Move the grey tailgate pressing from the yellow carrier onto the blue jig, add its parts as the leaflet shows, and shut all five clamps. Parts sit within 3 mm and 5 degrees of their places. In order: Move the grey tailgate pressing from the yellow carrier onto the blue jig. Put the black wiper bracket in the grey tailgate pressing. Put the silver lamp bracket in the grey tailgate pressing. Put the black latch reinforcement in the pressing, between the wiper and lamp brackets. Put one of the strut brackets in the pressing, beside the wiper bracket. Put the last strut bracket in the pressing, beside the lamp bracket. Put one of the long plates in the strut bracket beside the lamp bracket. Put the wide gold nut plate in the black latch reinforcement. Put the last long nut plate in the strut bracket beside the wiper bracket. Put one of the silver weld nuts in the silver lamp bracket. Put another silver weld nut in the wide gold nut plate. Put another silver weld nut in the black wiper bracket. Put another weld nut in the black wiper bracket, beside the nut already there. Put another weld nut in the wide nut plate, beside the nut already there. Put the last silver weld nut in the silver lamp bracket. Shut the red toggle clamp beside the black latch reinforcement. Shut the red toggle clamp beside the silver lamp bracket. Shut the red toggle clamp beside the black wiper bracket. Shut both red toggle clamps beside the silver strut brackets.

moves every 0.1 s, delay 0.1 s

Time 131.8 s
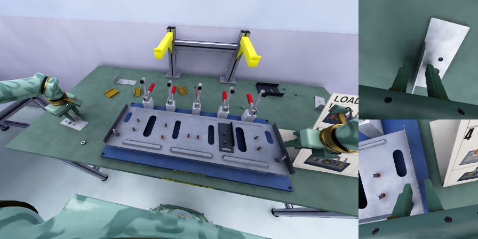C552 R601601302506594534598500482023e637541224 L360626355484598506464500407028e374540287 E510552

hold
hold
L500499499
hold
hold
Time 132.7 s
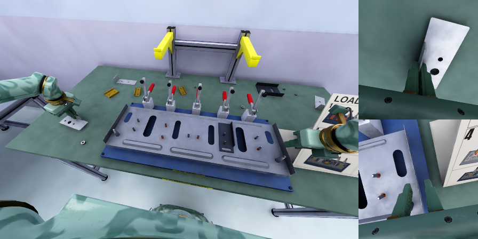C552 R601601302506594534598500482023e637541224 L360624354484598507464501407002e373539286 E510552

L512473497499495500500
L521466494500490501500
L529465492500486501500
L536466490499484500500
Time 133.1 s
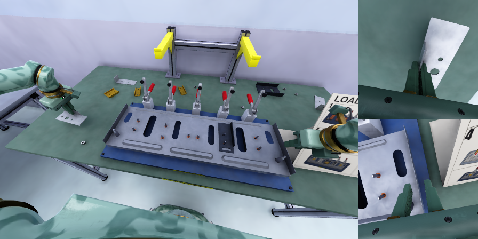C552 R601601302506594534598500482023e637541224 L367612353482598505474500403002e371536282 E510552

L540469490499482500500
L542472490500480500500
L544474489500479499500
L546476489499478499500
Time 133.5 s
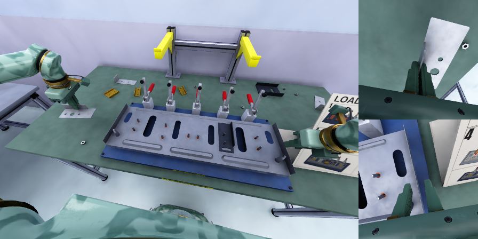C552 R601601302506594534598500482023e637541224 L384599349482598500503501400002e371532282 E510552

L547479488499477500500
L548481488499477500500
L549484488499476500500
L550487488500476500500e515489520
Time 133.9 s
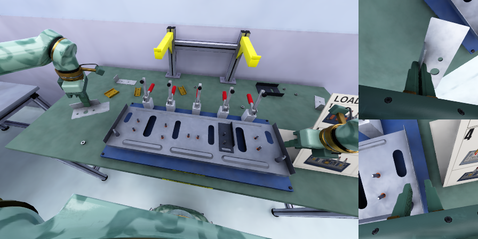C552 R601601302506594534598500482023e637541224 L404591344483598494537500407002e374529287 E510552

L551490488500476500500
L551493488500476499500
L551497487499476499500
L551499487499477499500
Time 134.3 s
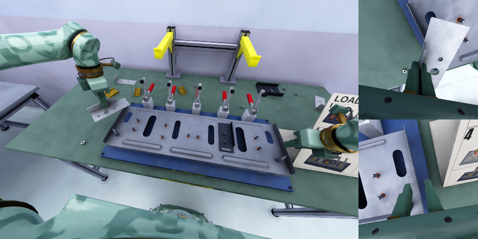C552 R601600301506594534598500482023e637541224 L429587338487598488571501430002e383526297 E510552

L552503488500478500500
L552506488500478500500
L551510488500479499500
L550513488500481499500
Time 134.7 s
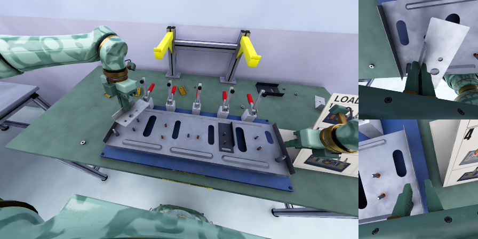C552 R601600301506594534598500482023e637541224 L448589334491598485588501453002e391528305 E510552

L549517488500482499500
L546519489500484499500
L538517491499487499500
L528514493499491499500
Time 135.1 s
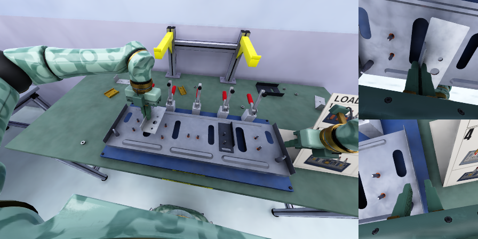C552 R601600301506594534598500482023e636541224 L468596330495598483597501477002e403535313 E510552

L515508495500496499500
hold
L501499499
hold
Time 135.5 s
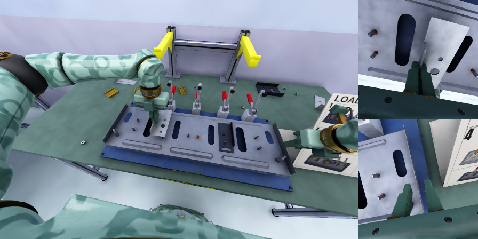C552 R601600301506594534598500482023e637541224 L474599328497598483598500482002e408538316 E510552

hold
hold
L500503499
L500507498500500499500
L500509499
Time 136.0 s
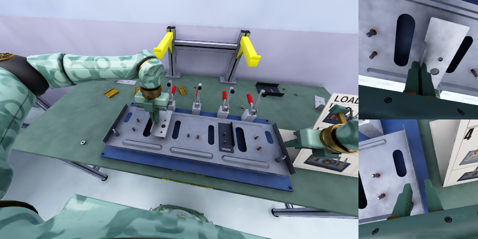C552 R601600301506594534598500482023e637541224 L474601328497598483598500482002e408539316 E510552

L499509500
L500509499
L500507499
L500507500
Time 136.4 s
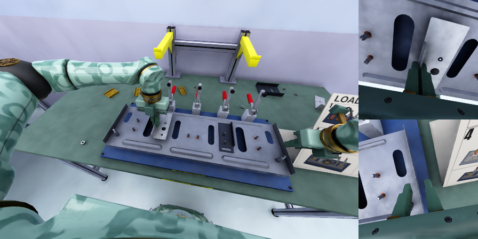C552 R601600301506594534598500482023e637541224 L474605328497598482598499482002e408542316 E510552

L500508500
L500508500
L500507500
L500504500
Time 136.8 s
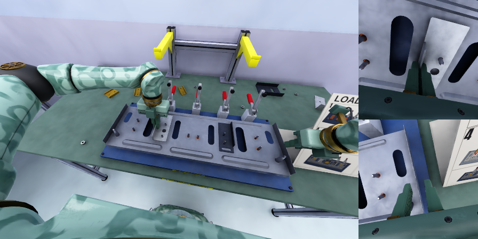C552 R601600301506594534598500482023e637541224 L474609328497598482598499482002e408544316 E510552

L500502500
hold
hold
R500490500 L500502500500500500516
R500479500 L500501500
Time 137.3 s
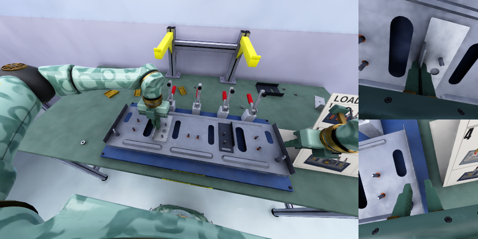C552 R601600302506594534598500482023e637541224 L474610328498599483598499482002e408544316 E510552

R499476500 L500496501
R499479499 L500487501
R500487499 L500477503
L500472504
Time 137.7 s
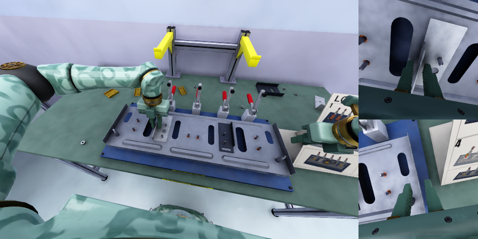C552 R601591301506594534598500482023e637539223 L474606329498599483598499482018e408541316 E510552

L500481503
hold
hold
hold
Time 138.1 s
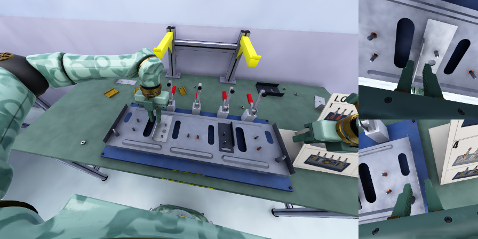C552 R601590301506594534598500482023e637539223 L474600330498599483598499482018e408539316 E510552

R500497500 L500497499
R500490499501500500500e499492498 L500490499e501489498
R499482499e499486497 L500481499e502480496
R499476498e499485499 L500475498e502476495
R499477499e499487500 L500478498e502479495
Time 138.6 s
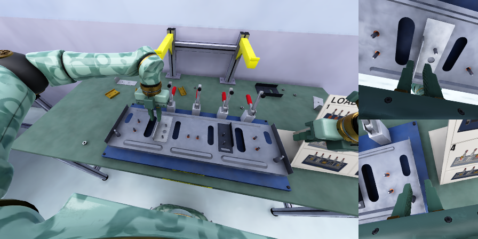C552 R601589303506594535598500482023e637539224 L475598332498599483598499482018e409536316 E510552

R500478500e498486499 L500479500e502479495
R500479500e498485499 L500479501e502477495
R500479500e498485500 L500479500e502477495
R500482500e498486500 L500482499e502479495
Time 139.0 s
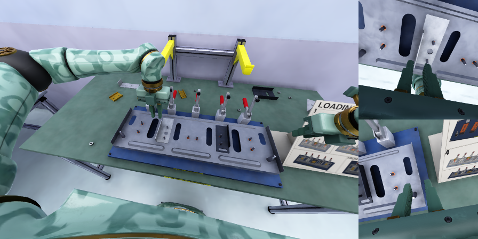C552 R602589306507594534598500482023e637542227 L475598335497599483598499482018e410537318 E510552

R499488500499500501500e498489500 L500488500e502483496
Re499497500
R500500500
hold
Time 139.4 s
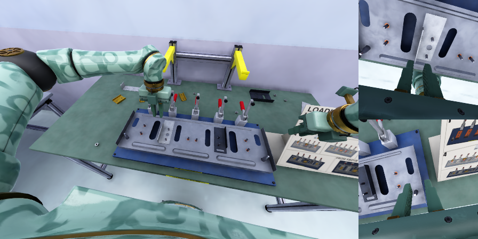C552 R602591309506594534598500482023e636546230 L476601338497599483598499482018e412538319 E510552

hold
hold
hold
B499497504
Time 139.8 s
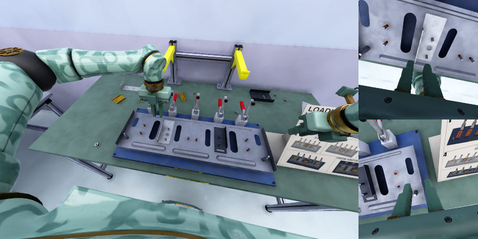C552 R602591309506594534598500482023e636546230 L476600338497599483598500482018e412537319 E510552

B498493509
B498488515
B497483521
B496478527
